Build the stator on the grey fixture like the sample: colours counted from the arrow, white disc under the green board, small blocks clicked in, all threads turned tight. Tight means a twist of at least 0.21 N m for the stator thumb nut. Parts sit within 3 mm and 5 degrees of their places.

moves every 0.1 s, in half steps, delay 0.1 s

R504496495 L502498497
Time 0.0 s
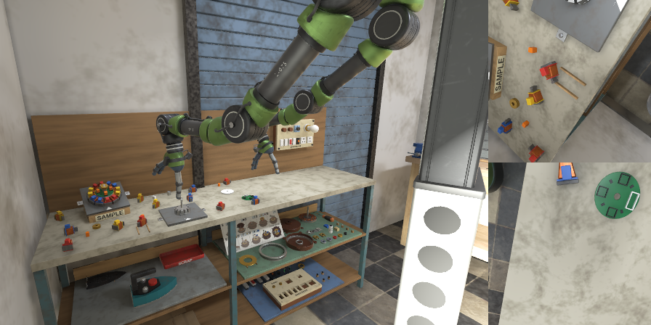C513 R524585581500600500422500563126t500425646i512574647m488574647e566500532 L422575493463588530568548445126t500575645i512426647m488426647e499513431

R504492515504492508500 L495494476500512503500
R502484547509480522500 L483488442501528508500
R518470579514464535500 L475476401502546514500
R541450599519448542500 L473464367501560518500
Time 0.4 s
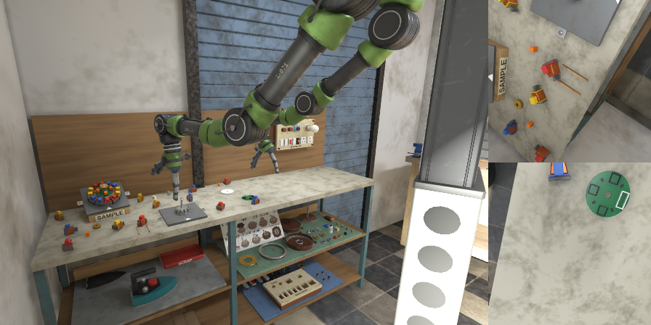C513 R523584586494600502419494558126t500425646i512574647m488574647e568501532 L421575489464587534562550439126t500575645i512426647m488426647e499514429

R576438592521436541500 L484456345497564520500
R608432569523430532500 L497454335492564521500
R634434538522432521500 L512456334486560519500
R647438511522438511500 L524458335481556516500
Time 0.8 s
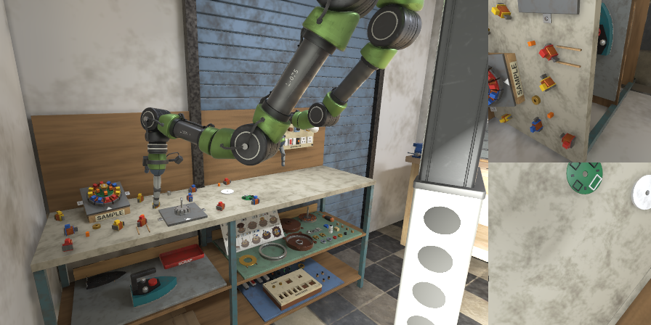C513 R535575600470595506408469525126t500425646i512574647m488574647e581513530 L418568464468584545531554422126t500575645i512426647m488426647e505524415

R650444488518444503500 L536460336478552513500
R648448469515450496500 L546462339476548512500
R645452454513454492500 L554464343474544508500
R643456443511458488500 L561466346472540507500
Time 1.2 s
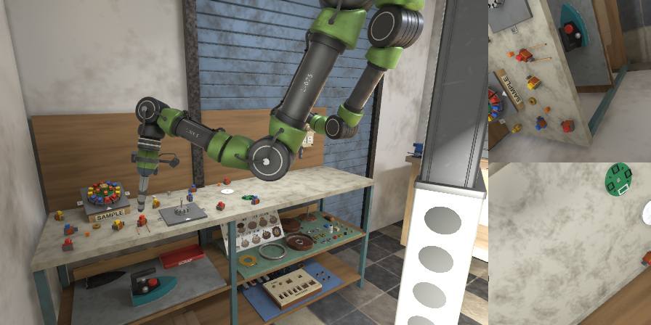C513 R559566599465594505406466492126t500425646i512574647m488574647e597525519 L424561438475586543502545411126t500575645i512426647m488426647e514530403

R639458432509462484500 L570466350470536503500
R637458425506464482500 L578468353470534500500
R633458420504466481500 L586468357468530496500
R631460416504466478500 L590468360466528495500
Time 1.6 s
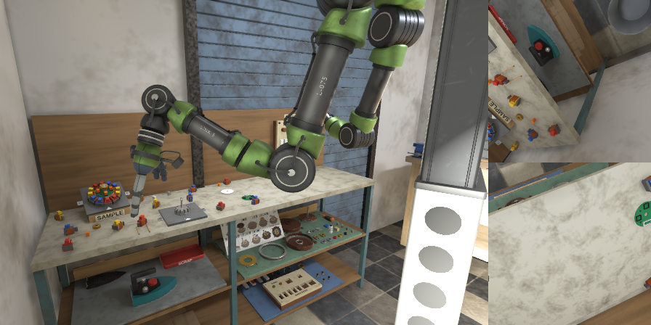C513 R582559588472596504408474470126t500425646i512574647m488574647e607532507 L435556413481592534482530406126t500575645i512426647m488426647e525534396

R626460412504468475500 L597466365466526492500
R623460407502468474500 L602466371466526489500
R618458404500470473500 L608466376468524486500
R612456401499472474500 L611466383468522483500
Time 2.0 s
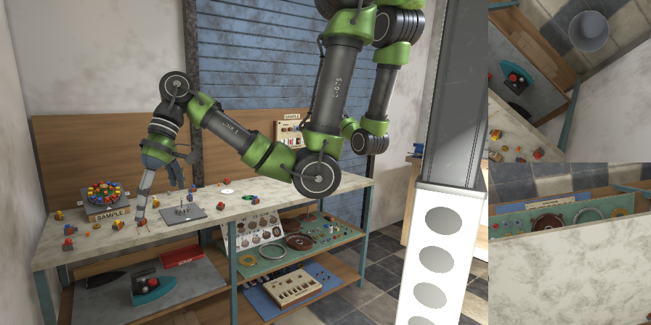C513 R603552574484599502413487452126t500425646i512574647m488574647e614536493 L451550390489598518468514406126t500575645i512426647m488426647e536537392

R599456409498476476500 L603466397469518484500
R583460423498482479500 L591466416474516485500
R558470446499488484500 L565474441481510488500
R531482468 L537484468489506494500
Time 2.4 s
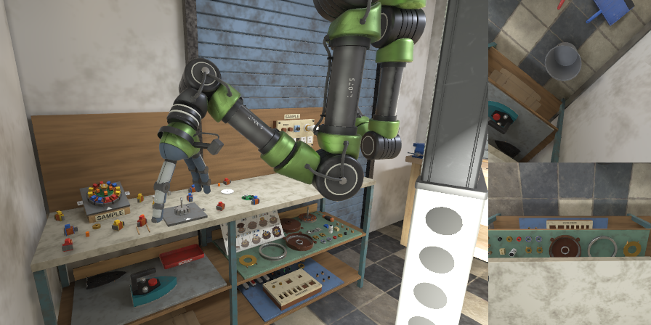C513 R619545560497600501419498441126t500425646i512574647m488574647e617537480 L467545374498600503459502409126t500575645i512426647m488426647e546537391

R512492487
hold
R501500498498500499500
hold
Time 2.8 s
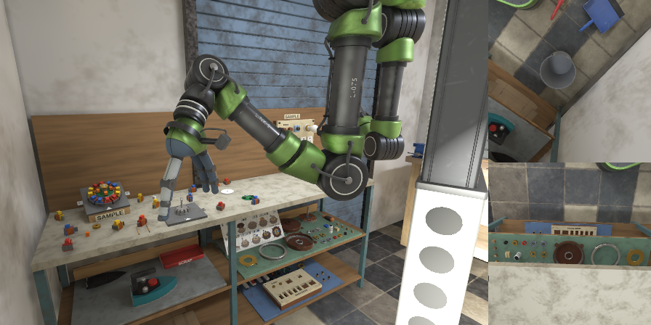C513 R621544557499600500420500440126t500425646i512574647m488574647e618537477 L470544371500600500458500409126t500575645i512426647m488426647e548537391

hold
hold
R504498498 L502500497
hold
L502498497
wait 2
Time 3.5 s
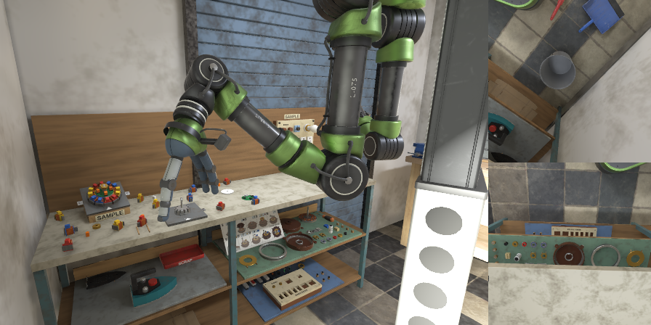C513 R622544557500600500420500440126t500425646i512574647m488574647e618537477 L470544371500600500458500409126t500575645i512426647m488426647e549537391

hold
B501500499
B506501496
B516503490
B528506484
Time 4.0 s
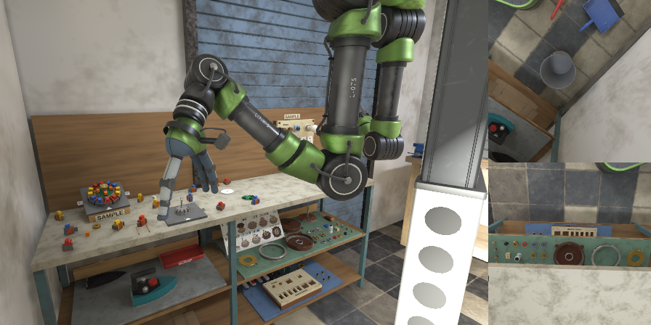C513 R622543557500600500420500440126t500425646i512574647m488574647e617537477 L470543372499600500458500409126t500575645i512426647m488426647e547537392

B538508478
B545509473
B551509469
B555510467
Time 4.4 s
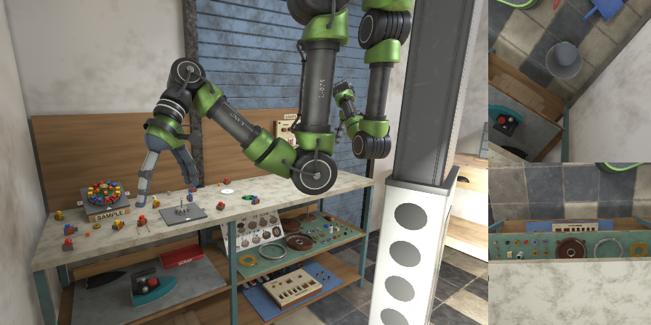C513 R617543563500600500416500446126t500425646i512574647m488574647e607537483 L453543387499600500452500412126t500575645i512426647m488426647e532537403

B556510466
B555509467
L505498498 B552509468
B547509471
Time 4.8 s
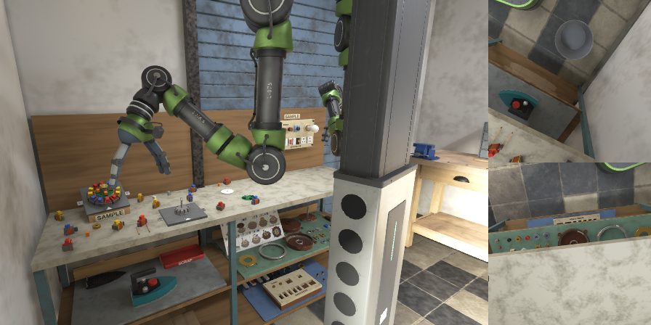C513 R609543573500600500411500454126t500425646i512574647m488574647e592537495 L428544415500600500443500418126t500575645i512426647m488426647e509537422

B539507476
B531505482
B521504487
B510503493
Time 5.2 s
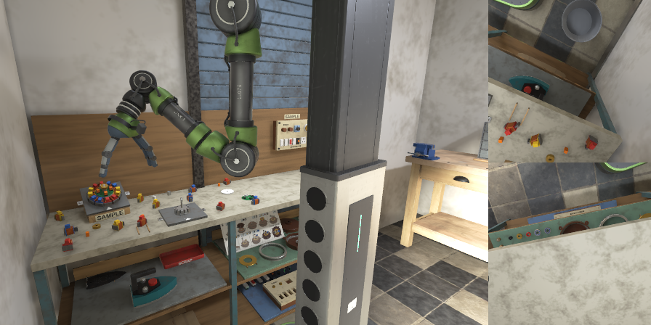C513 R604544581500600500408500461126t500425646i512574647m488574647e581537503 L412544437500600500437500422126t500575645i512426647m488426647e494537438

hold
B500500500
B501500499
B503501498
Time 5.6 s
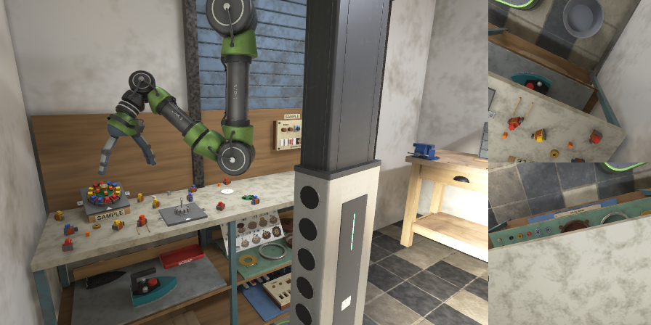C513 R605543581500600500407500462126t500425646i512574647m488574647e580537505 L411543439499600500436500423126t500575645i512426647m488426647e492537440

B504501498
B505501498
B506501497
B507501496
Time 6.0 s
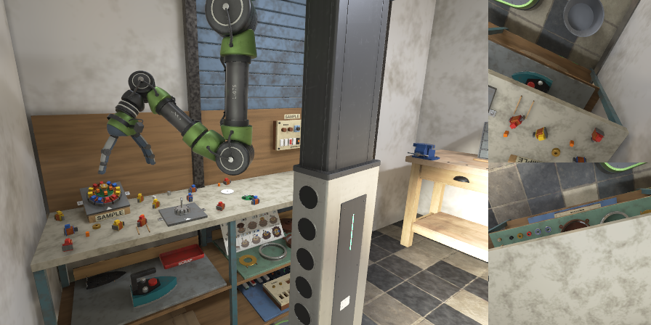C513 R604544582500600500407500463126t500425646i512574647m488574647e579537506 L410544442500600500436500423126t500575645i512426647m488426647e490537441

B507501496
B507502495
B508502495
B509502495
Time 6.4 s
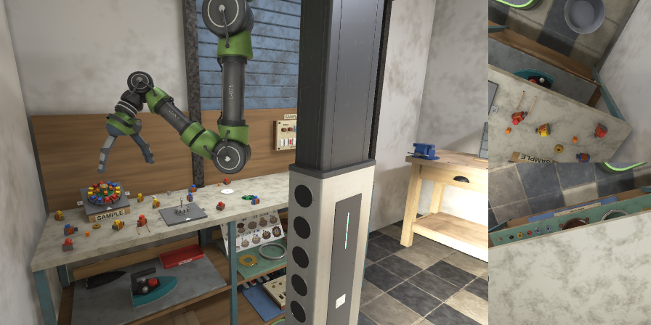C513 R604544583500600500407500464126t500425646i512574647m488574647e578537507 L407543446499600500435500424126t500575645i512426647m488426647e488537444

B509502495
B510502494
B510502494
B510502494
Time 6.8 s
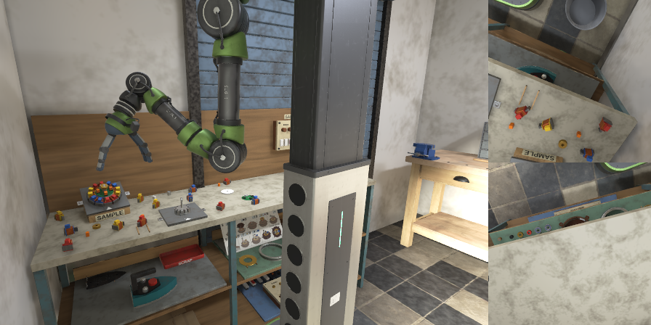C513 R602543585500600500406500466126t500425646i512574647m488574647e575537510 L404544451500600500434500425126t500575645i512426647m488426647e484537448

B510502493
B511502493
B511502494
B510502494
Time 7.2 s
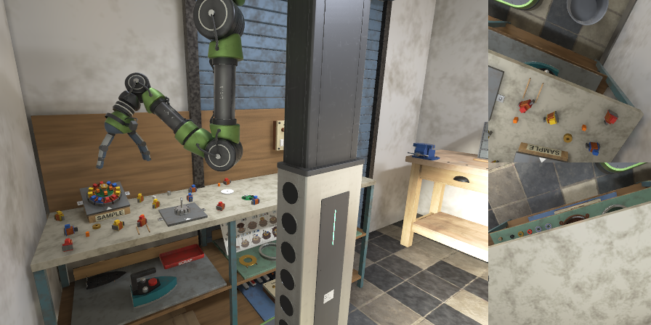C513 R602543587500600500405500468126t500425646i512574647m488574647e573537512 L400543457500600500432500427126t500575645i512426647m488426647e481537452

B510502494
B510502494
B510502494
B509502494
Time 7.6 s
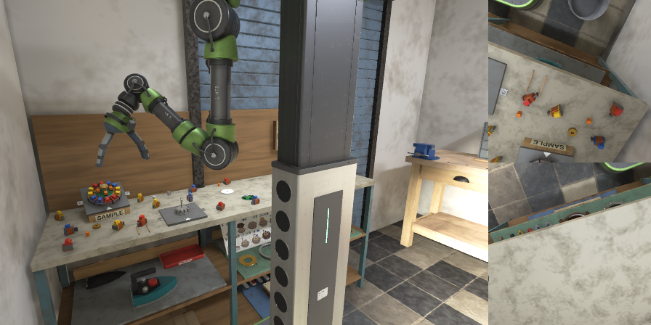C513 R601544589500600500405500469126t500425646i512574647m488574647e571537515 L397544463500600500431500428126t500575645i512426647m488426647e477537457

B509502494
B508502495
B508502495
B507502496
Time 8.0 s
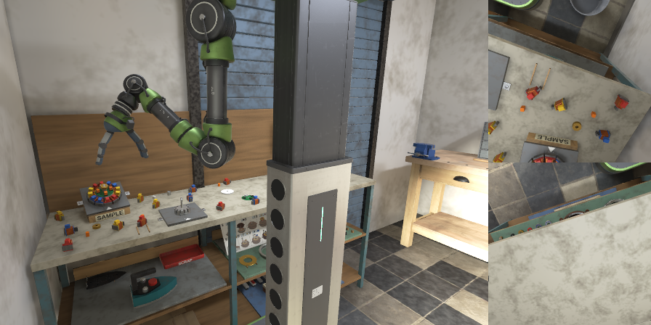C513 R600544591500600500404500471126t500425646i512574647m488574647e569537517 L394544468500600500429500429126t500575645i512426647m488426647e474537461

B507501496
B506501497
B505501497
B504501497
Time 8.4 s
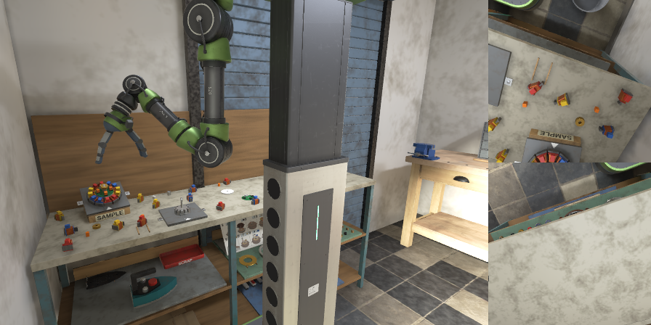C513 R599543593500600500404500472126t500425646i512574647m488574647e567537519 L392544472500600500429500430126t500575645i512426647m488426647e472537463

B503500498
hold
B501500499
hold
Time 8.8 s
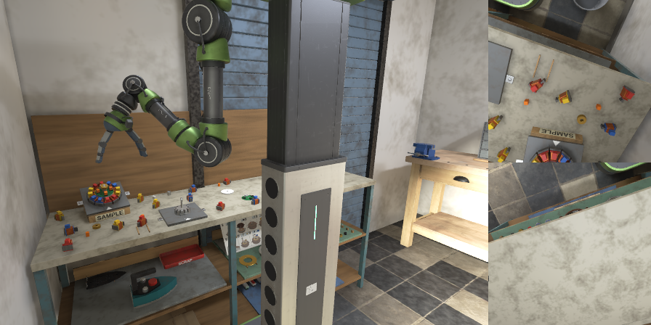C513 R599544593500600500404500473126t500425646i512574647m488574647e566537520 L391544474500600500428500430126t500575645i512426647m488426647e471537465

hold
hold
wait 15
Lt500493500i500505500m500505500
Lt500486502i500513503m500513503
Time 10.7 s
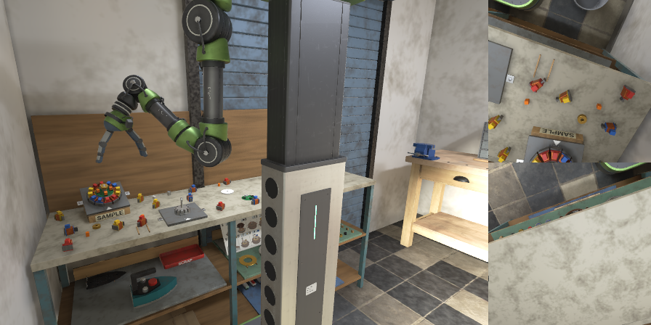C513 R599544593500600500404500473126t500425646i512574647m488574647e566537520 L391544474500600500428500431126t500575645i512426647m488426647e471537465

Lt500466506i500517504m500529506
Lt500458503i500518503m500529505
Lt500459499i500515501m500529502
Lt500471495i500511500m500528499
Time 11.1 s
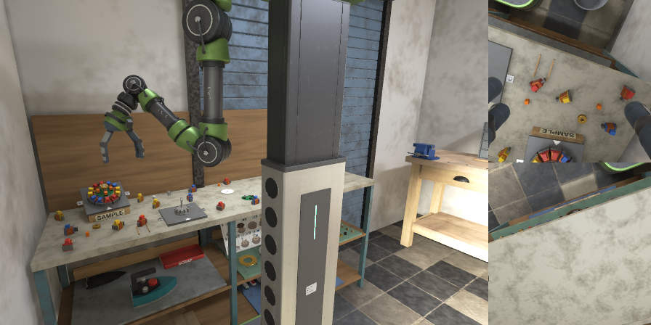C513 R599544593500600500404500473126t500425646i512574647m488574647e566537520 L391544474500600500428500431085t500547651i512441650m488449652e471537465

Li500510498m500523497
Li500509498m500518496
Li500509498m500512496
Li500507498
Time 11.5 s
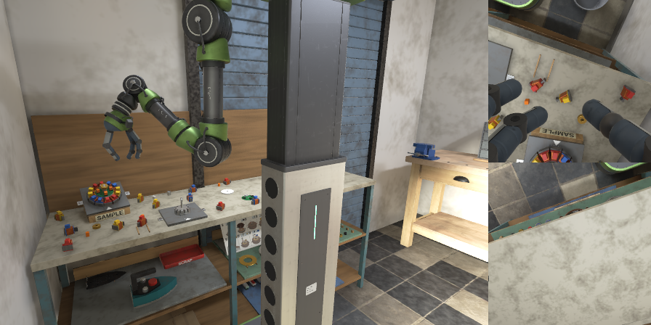C513 R599544593500600500404500473126t500425646i512574647m488574647e566537520 L391544474500600500428500431035t500518646i512456649m488477650e471537465

hold
hold
hold
L470500512501502502500
L435500529501504502500
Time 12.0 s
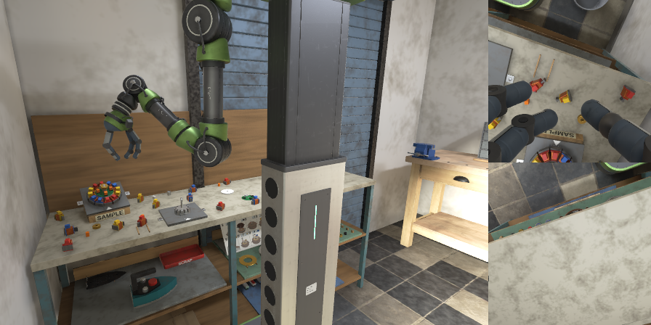C513 R599544593500600500404500473126t500425646i512574647m488574647e566537520 L391544474500600500428500431028t500518646i512462647m488484647e471537465

L399502548503508505500
L375502558502510507500
L361502564503514511500
L356500567502516513500
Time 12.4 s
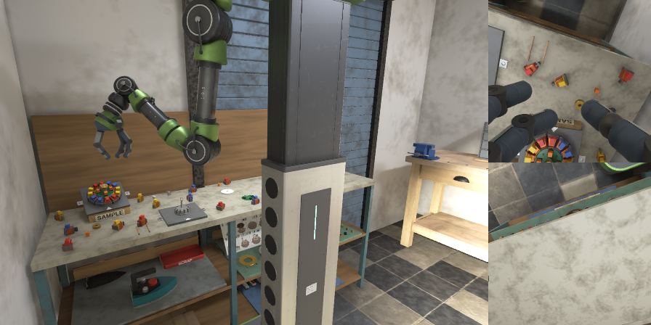C513 R599544593500600500404500473126t500425646i512574647m488574647e566537520 L378544480498600501426499433028t500518646i512462647m488484647e460537469

L356500567504516514500
L356500567506518514500
L356500567506518514500
L354500569508518515500
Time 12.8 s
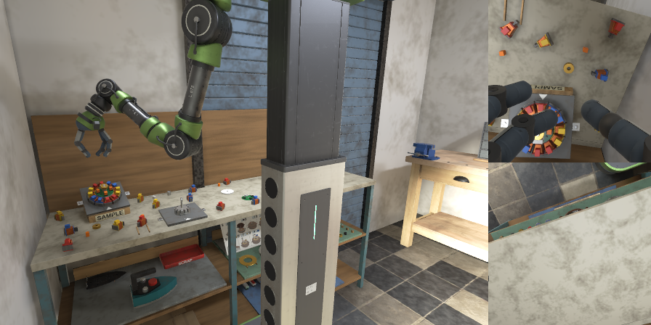C513 R599543593500600500404500473126t500425646i512574647m488574647e566537520 L353544492492600503420495440028t500518646i512462647m488484647e443533475

L354500569508518515500
L354502569508518515500
L356502567508518515500
L356500567508518515500
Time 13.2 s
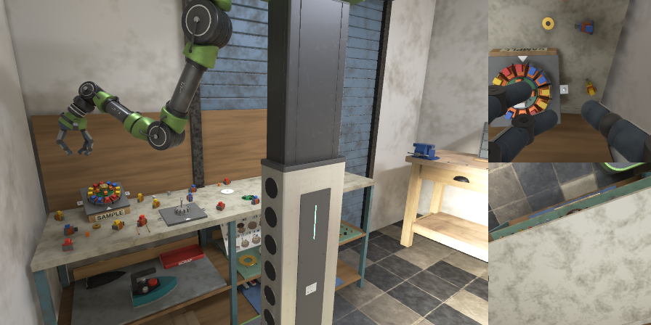C513 R599543593500600500404500473126t500425646i512574647m488574647e566537520 L329545503485599508415492448028t500518646i512462647m488484647e427525481

L357500565507516512500
L361500564507514512500
L380500557506510510500
L404498545504508507500
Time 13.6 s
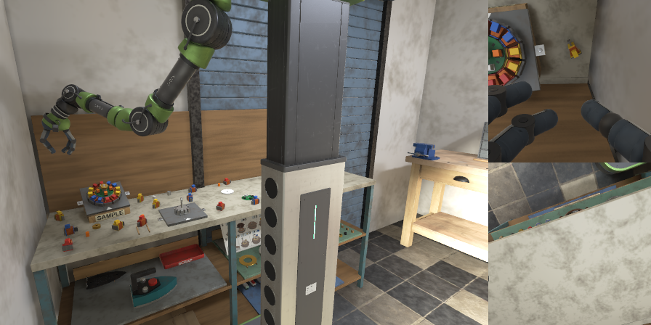C513 R599543593500600500404500473126t500425646i512574647m488574647e566537520 L305545515480597513411488456028t500518646i512462647m488484647e411513486

L440496529
hold
hold
L500498500501500502500
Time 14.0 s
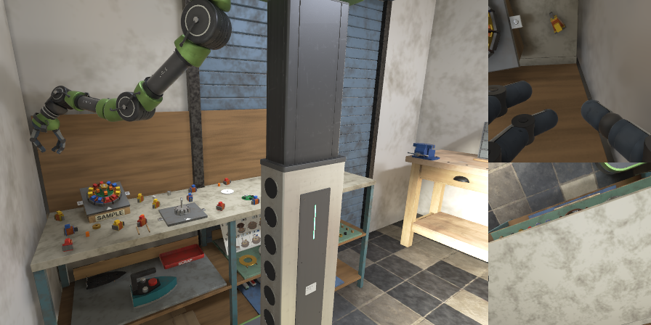C513 R599543593500600500404500473126t500425646i512574647m488574647e566537520 L292546521479596515410486459028t500518646i512462647m488484647e401502490

hold
L502498499
R502502501 L502500499
R502510499e499510502 L504506499e499508502
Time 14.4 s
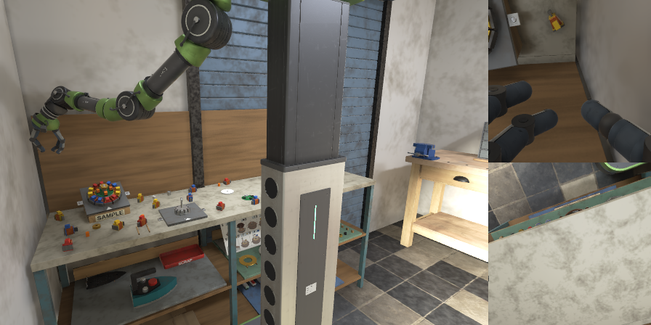C513 R599543593500600500404500473126t500425646i512574647m488574647e566537520 L292546521478596516410486459028t500518646i512462647m488484647e401502490

R502520499e499520502 L504518499e499518502
R502532499e501534502 L504530499e499532502
R502544499e501544502 L502542499e499542502
R502556499e500552500 L502552499e499550502
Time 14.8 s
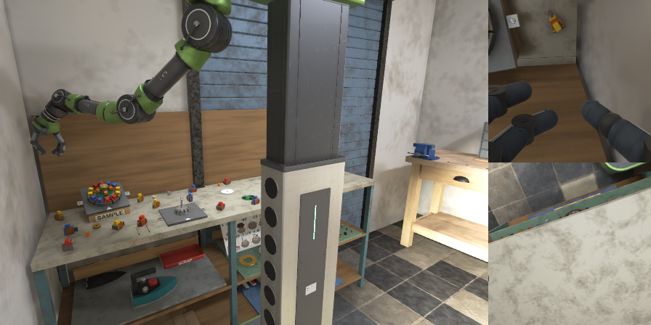C513 R599547593500600500404500473126t500425646i512574647m488574647e566540519 L292549521478596516410486459028t500518646i512462647m488484647e401504490

R502566499e499556496 L502562499e499554502
R502566499e499556496 L502564499e499556502
R502562499e501556498 L502560499e499554502
R504556499e500556500 L502554499e499554502
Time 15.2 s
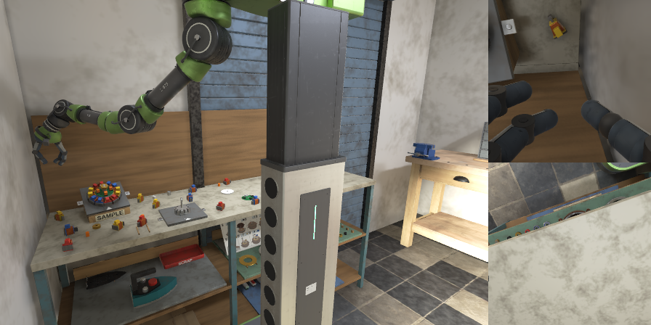C513 R599558593500600500404500473126t500425646i512574647m488574647e566549519 L292560521478596516410486459028t500518646i512462647m488484647e401513490

R504556499e499556502 L502552499e499554502
R504556499e499556502 L504552499e499554502
R502554499e501556502 L504550499e499554502
R502554499e499556502 L504552499e499554502
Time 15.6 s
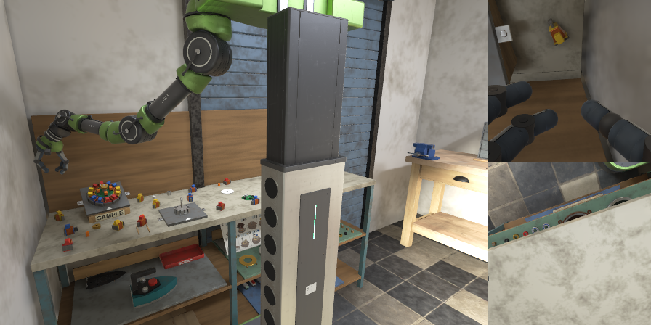C513 R599567593500600500404500473126t500425646i512574647m488574647e566558519 L292569521478596516410486459028t500518646i512462647m488484647e401522490

R502552499e501556502 L502550499e498552501
R502554499e501556502 L502552499e498552501
R502556499e499556502 L502554499e498552501
R502558499e500556500 L502554499e499554502
